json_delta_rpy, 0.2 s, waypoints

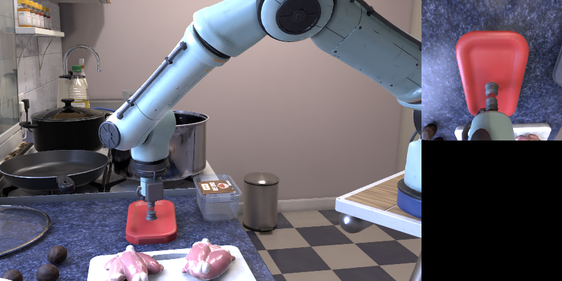R 647 -478 17, -3 -5 -100, -93 36 1, 0. Camera 1119 221 363, -66 -72 -21, -74 67 1

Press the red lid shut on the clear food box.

{"arm": {"position": {"x": 0.3, "y": 0.5, "z": 5.9}}}
